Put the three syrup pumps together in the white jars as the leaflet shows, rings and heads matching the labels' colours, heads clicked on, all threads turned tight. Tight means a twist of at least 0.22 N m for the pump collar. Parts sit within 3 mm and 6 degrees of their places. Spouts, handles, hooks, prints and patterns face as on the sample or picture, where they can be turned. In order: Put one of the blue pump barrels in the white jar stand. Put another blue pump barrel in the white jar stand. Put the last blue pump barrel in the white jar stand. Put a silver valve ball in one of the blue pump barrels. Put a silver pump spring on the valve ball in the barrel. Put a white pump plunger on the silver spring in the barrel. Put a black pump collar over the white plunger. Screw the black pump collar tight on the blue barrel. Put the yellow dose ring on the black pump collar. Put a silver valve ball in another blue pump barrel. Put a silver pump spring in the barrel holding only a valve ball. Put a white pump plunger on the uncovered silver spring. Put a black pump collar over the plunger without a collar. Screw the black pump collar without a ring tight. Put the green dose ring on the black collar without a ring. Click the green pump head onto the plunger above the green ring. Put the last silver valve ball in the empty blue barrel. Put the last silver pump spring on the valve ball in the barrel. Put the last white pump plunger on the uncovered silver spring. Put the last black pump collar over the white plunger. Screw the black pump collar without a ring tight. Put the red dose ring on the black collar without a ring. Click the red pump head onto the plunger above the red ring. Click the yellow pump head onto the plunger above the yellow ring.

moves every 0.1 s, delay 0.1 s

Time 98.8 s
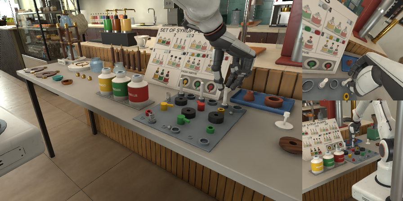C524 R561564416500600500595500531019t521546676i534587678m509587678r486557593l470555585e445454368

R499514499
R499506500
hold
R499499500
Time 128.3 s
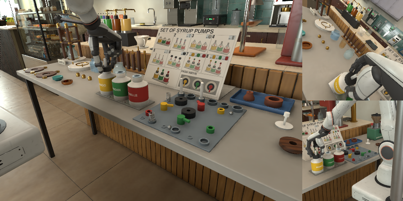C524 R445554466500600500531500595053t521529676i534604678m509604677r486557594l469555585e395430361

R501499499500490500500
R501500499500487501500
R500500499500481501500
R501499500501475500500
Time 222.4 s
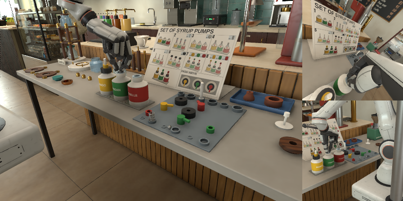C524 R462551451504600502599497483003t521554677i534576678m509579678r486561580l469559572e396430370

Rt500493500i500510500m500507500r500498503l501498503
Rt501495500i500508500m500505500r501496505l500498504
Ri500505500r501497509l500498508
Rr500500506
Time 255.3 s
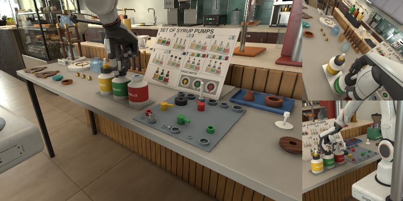C524 R463554450500600500516500599053t522529677i534604678m509604678r486557594l470556585e401429359

R501500499500464501500
R501500499500456501500
R501500499499452501500
R501500500499449501500i499498500m500499500
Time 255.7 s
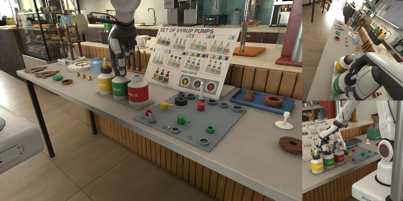C524 R463554450501600501458500591053t522529677i534604678m509604678r486557594l470556585e412433366

R501501500499454502500t500505500i499494500m500494500
R501501499498462502500i500494500
R500500499498475501500t500505500i500494500m500494500
Rt500504500i500499500m500499500
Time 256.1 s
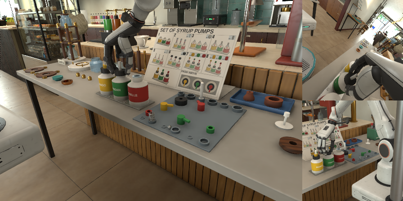C524 R463554451500600501412500548044t522534677i534600679m509599678r486557594l470556585e425442378

Rt500504500
Rt500503499i500495499m500497499r500500499
Rt500508498i499491498m500493498r500500496l500500497
R499500498500508500500t501513497i499489497m500491497l501500496
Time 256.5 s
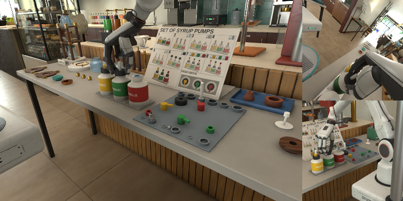C524 R463554451500600500410500544042t521535676i534599679m509598678r486557593l470556584e426444380

R500500498500520500500i499490498r500500496l501501496
R500500498500534500500r500500496l501501496
R499500497500545499500r500500496
R499499497500550499500r500501496l500501497
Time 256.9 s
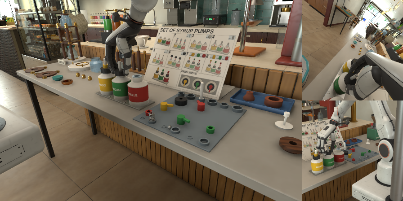C524 R463554451499600499427500568040t521535676i534597678m509596678r486557588l470557580e422440375

R499500497501550499500t503513497r500501496l500501497
R499500497501546499500
R498499497501539498500r499501496l500501497
R498500498500533498500
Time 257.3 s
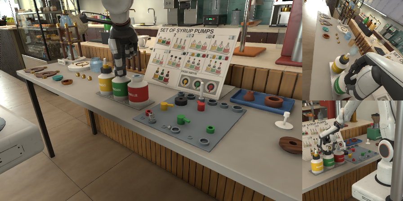C524 R463554450498600499498501600040t521536676i534598678m509597678r486558583l470558575e408431364

R498500498500529499500
R498499498500521499500r500502498l500501498
R498500498500513499500
R498500498500509499500
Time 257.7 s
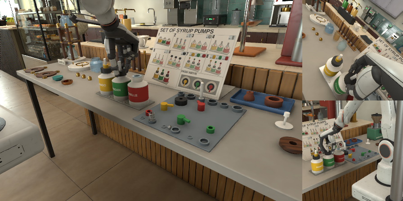C524 R463555450499600500535500594040t521536676i534598678m509597678r486559580l469559573e399428359

R498500498500509499500
R498500498500509499500
R498500498499509500500
R499500498499509500500
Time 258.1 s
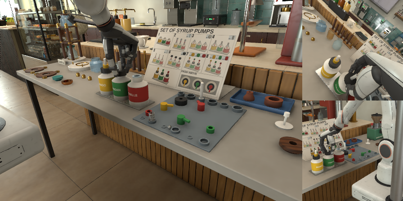C524 R463555450500600500547500588040t521536676i534598678m509597678r486560579l469560572e397428357

R499500498500509500500
R498500498500509500500
R498500499500509500500
R498500499500508500500
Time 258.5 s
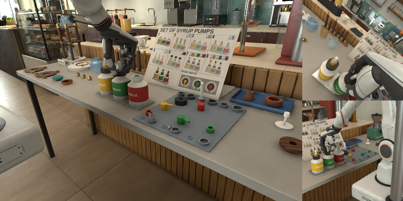C524 R463555450499600500559500581040t521536676i534598678m509597678r486560579l469560572e396428357

R498500499500509500500
R498500499499510500500
R498500499499510500500t504513498i498491498r499501500
R498500499500510500500
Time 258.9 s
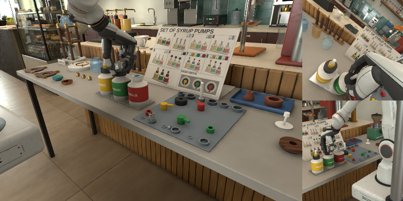C524 R463555450499600500569501572040t521536676i534598678m509597678r486560579l469560572e395428357

R498500499500510500500
R498500499500510500500
R498500499500510500500
R498500499500510500500
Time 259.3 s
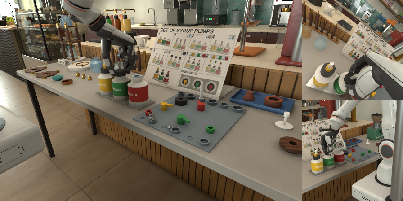C524 R463555450499600500578500562040t522536676i534598678m509597678r485560580l469560572e394428357

R498500500500510500500
R498500500499510500500
R498500500499511500500
R498500500500522500500
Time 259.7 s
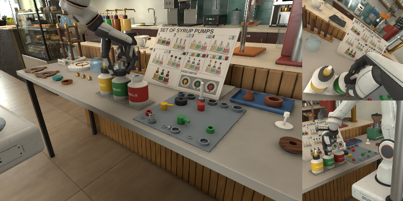C524 R463555450499600500588501548040t523536676i534598678m509597678r485561580l469560572e394428359

R498500500500537499500
R499500501500546499500
R499500501500549500500
R499500501499550500500t501513497
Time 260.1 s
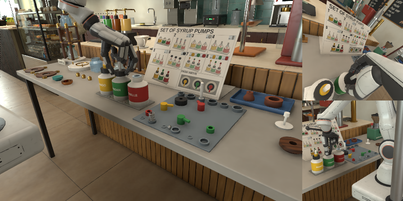C524 R463555450500600501600500493040t523536677i534598678m509596678r485561580l469560572e396430367

R500500502499551500500
R500500502499551500500
R500500501499553501500
R501500501500552501500
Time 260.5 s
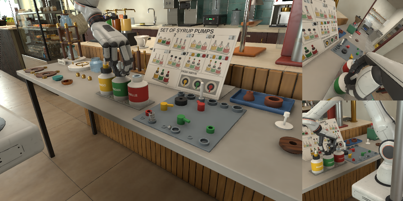C524 R463555450501600500566500425040t522536676i534598678m509596678r485561580l469560572e402438386

R501500501500552500500
R501500500500552500500
R501500500500552501500
R502500500501552501500
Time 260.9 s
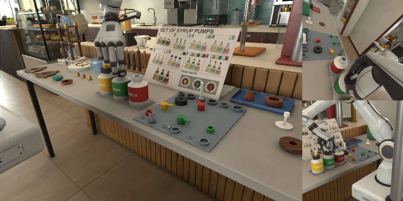C524 R463555451501600500503500400040t522536676i534598678m509596678r485561580l469560572e413450399

R502500499501552501500
R502500499501548501500t501507499i499495499m500497499
R501500499501540501500t500499500i500499500m500499500
R501500498501526500500i500501500m500501500
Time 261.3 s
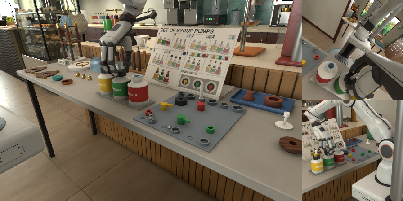C524 R463555451500600499428499431041t522536676i534599679m509597678r485561580l469560572e425457400

R501499498501512500500t500498500i500501500m500501500
Rt500498500i500502500m500502500
Rt500497500i500503500m500502500
R500500499500493500500t500496500i500505500m500505500r500500504l501498504
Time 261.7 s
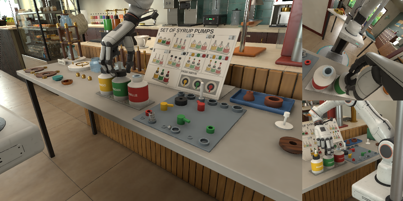C524 R463555451500600499417500444045t521533676i534600679m509599678r485561580l469560572e428456398

R499500500500480500500i500503500m500505500r500498505
R498499500500466500500m500503500r500497510l501497508
R499499500500456500500i500499499r501498507l500499505
R499499500500450499500m500499500r500500505
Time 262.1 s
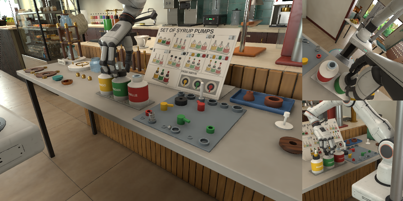C524 R463555451499600500443500418053t521530676i534604679m509604678r486558588l469556579e425456400

R499499499499449499500r500500503l501500502
R498498499499447499500r500500503l501500502
R498498499499447499500l501500502
R499498499500448499500r500499502l500500502
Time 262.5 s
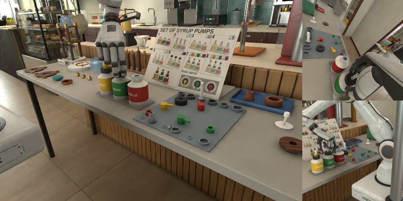C524 R463555451499600500518500402052t521529676i534603678m509603678r486558592l469556582e413449399

R499498499500449499500
R499498498500448499500l501499502
R499498498500447499500
R499499498500448499500
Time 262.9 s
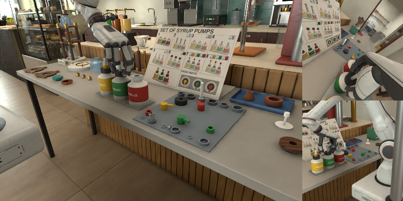C524 R463555451499600499583500444052t521530676i534603678m509603678r486557594l470556584e402437386

R499499498501450499500
R499498498501450500500
R499498498501452500500
R499498498502458499500
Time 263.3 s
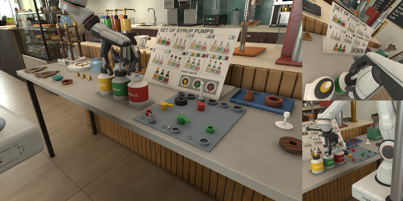C524 R463555450499600498599501517052t521530676i534603678m509603678r486557594l470555585e396430367

R499498498502472499500
R500498498502485500500
R500499499501490500500
R501499499501491500500
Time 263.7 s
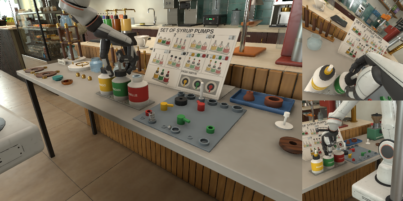C524 R462555450500600499585500553052t521530676i534603678m509603678r486557594l470555585e394428359

R500499499501491500500
R500499499500491501500
R500499499500491501500
R501500499501491500500
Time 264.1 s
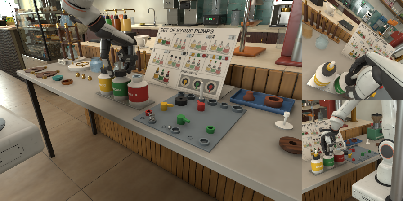C524 R462555450500600499576501565052t521530676i534603678m509603678r486557594l470555585e394428358

R500500499501491500500
R500499499500491500500
R500499499500491500500
R500500499500491500500
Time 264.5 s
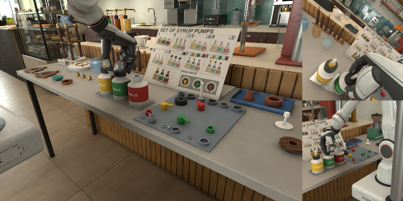C524 R463555450500600500568500573052t521530676i534603678m509603678r486557594l470555585e395428357

R500500499500491500500
R500499499500491500500
R500499499500491500500
R500499499501491501500
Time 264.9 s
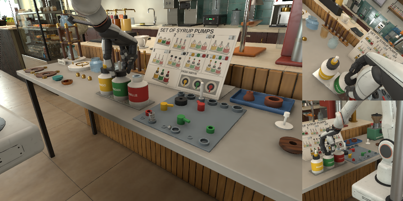C524 R463555450500600499557501582052t521530676i534603678m509603678r486557594l470555585e396428357

R500499500501491501500
R500499500500492500500
R500499500500492500500
R500499499500491500500
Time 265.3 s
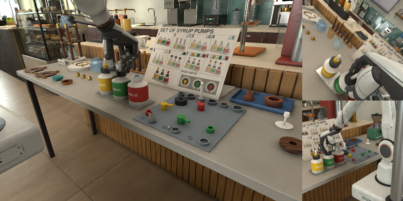C524 R463555450500600499545501590052t521530676i534603678m509603678r486557594l470555585e397428358

R500499499500491500500
R499500499501492500500
R500500499501487500500
R501499499500478500500
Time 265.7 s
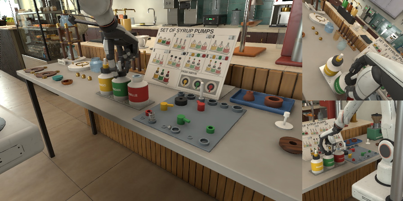C524 R463555450500600500531500595052t521530676i534603678m509603678r486557594l470555585e399428359

R501499500500472501500
R501500499500469501500
R501500499500461501500
R500500500500454501500
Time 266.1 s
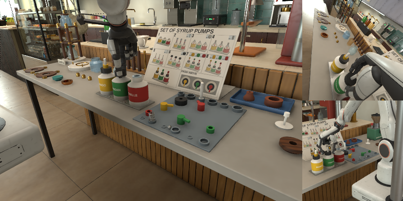C524 R463555450501600500487500599052t521529676i534603678m509603678r486557594l470555585e406430363

R501500500499451501500
R501500499499450501500t500502500i500499500m500497500
R501501499499456501500t500505500i500496500m500495500
R500501499498465502500m500495500
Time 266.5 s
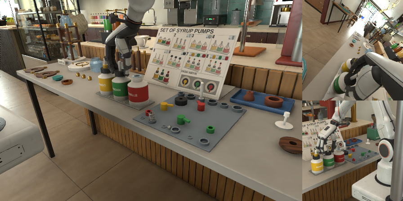C524 R463555451501600501424500565050t521531676i534603678m509602678r486557594l470555585e421438374

R500500499498480501500t500504500i500496500m500495500
Rt500503500i500496500m500495500
R500500498499499501500t499500500i499500500m500499499
Rt500506499i499497499m500497498r500501498l500500498
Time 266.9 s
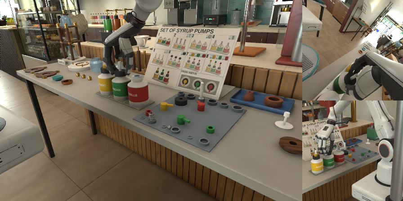C524 R463555451500600500410500544043t522534677i534599678m509597679r486557594l470555585e426444380

R500500498499500500500t501512498i499495499m500494498r500500496l501500496
R499500498499502499500t501514497i499493499m500493498r500500496
R499500498500512500500i499492499m500491498r500500496l501501496
R499499498500525500500t501513497r500500496l501501496
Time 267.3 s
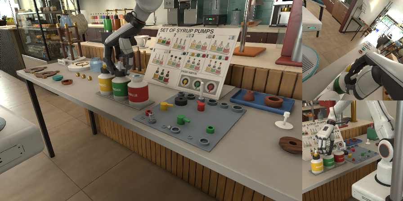C524 R463555451500600500412500547040t521536676i533599678m509597678r486557590l470555581e426444380

R499499498500538500500r500500496
R499500498500548499500t502514497r500501496l500501497
R499499497500551499500r500501496l500501497
R499499497501550499500
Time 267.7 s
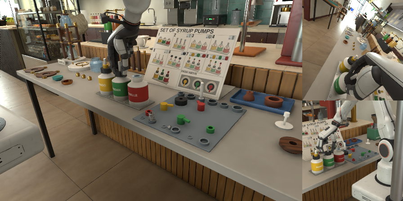C524 R463555451499600499445500584040t521536676i533598678m509596678r486557586l470557577e418436371

R498500498501544498500r499501497l500501497
R498499498500537498500
R498499498500533499500r499502498l500501498
R498499498500527499500
